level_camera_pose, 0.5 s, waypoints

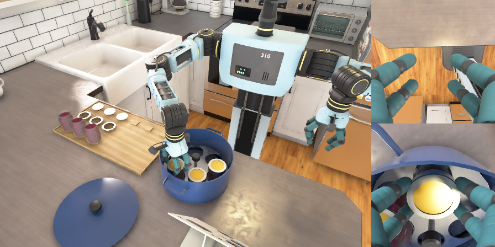R -31 648 558, 0 100 0, -52 0 85, 47, tips 19 -31 130, 19 32 131, -19 32 131, -19 -31 131. L 441 534 564, 0 100 0, -85 0 52, 38, tips 18 27 131, 19 -27 131, -19 -27 131, -19 27 131. Base. Camera 754, 0 64 77, 100 -1 0
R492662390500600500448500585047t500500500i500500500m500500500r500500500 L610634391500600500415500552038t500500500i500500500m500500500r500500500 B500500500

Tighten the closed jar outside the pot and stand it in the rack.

R492662389500600500448500585054t500496500i500504500m500504500r500496500 Li500499500
